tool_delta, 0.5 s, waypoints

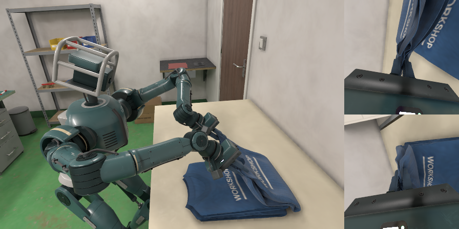R 209 490 546, 76 64 7, -64 77 -6, 8. L 184 490 749, 77 63 7, -63 77 -4, 7. Base. Camera 1467, -2 44 90, 100 6 0

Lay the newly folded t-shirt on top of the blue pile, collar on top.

R503603495509500500497 L505602495509500500497 B500500500
